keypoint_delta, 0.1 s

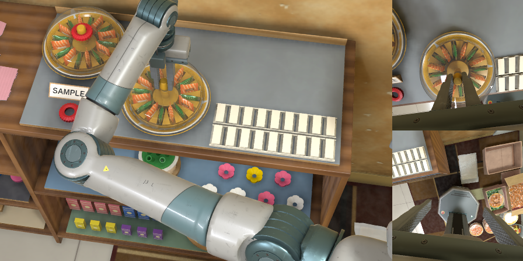R 427 1068 575, 0 100 0, 88 0 -47, 128. L -93 1288 898, 0 100 1, 99 0 -15, 21. Base. Camera 2213, -1 86 51, 100 1 0

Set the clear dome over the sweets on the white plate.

R500500500 L500504500496500501505500500 B500500500
